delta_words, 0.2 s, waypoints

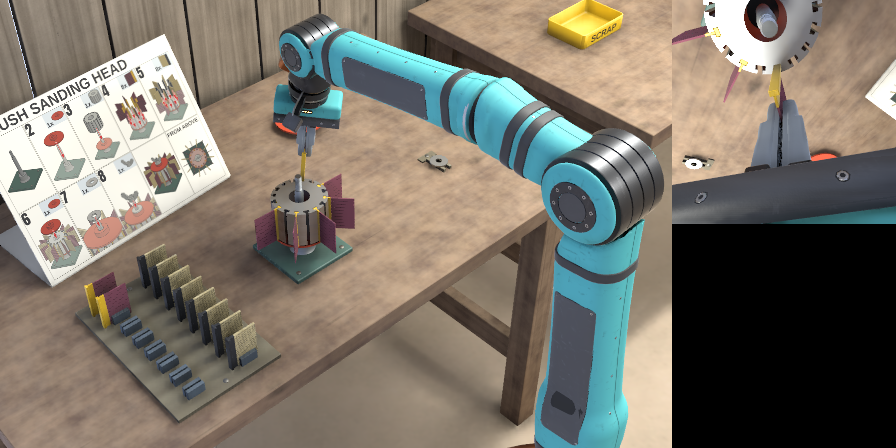R -81 1043 1418, -10 99 14, -99 -11 7, 1. Camera 2025, -2 65 76, 100 3 0

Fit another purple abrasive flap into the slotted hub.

R left 4 down 7 away 5 tipnear 5 tipright 3 close 1
